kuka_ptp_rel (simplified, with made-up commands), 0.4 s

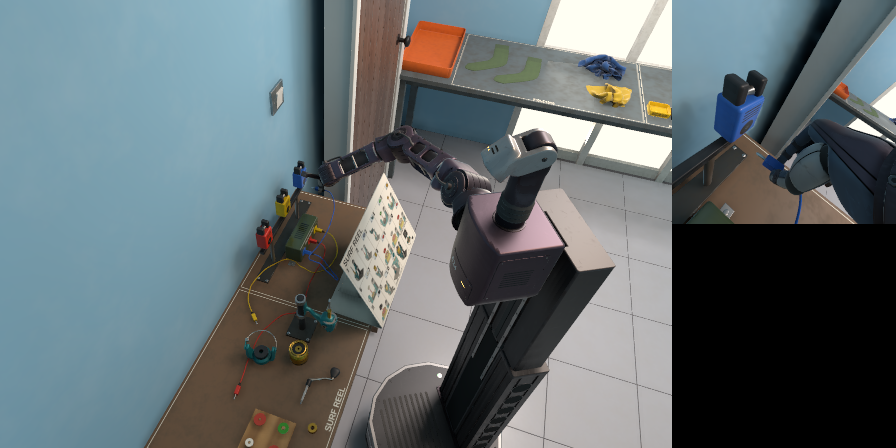R joints 27 76 -58 70 42 -63 131, 353 -634 168, 21 -9 -97, -37 -93 1, 2, tips 13 30 104, 13 50 105, 6 38 53, -8 36 47, -18 35 43. Torso joints 853. Base. Camera 534 603 1373, -13 -65 -74, -99 17 2

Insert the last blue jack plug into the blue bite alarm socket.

PTP_REL {A1 0.26, A2 -0.21, A3 0.90, A4 -2.73, A5 1.92, A6 -1.38, A7 1.23}
GRIP(0.2)
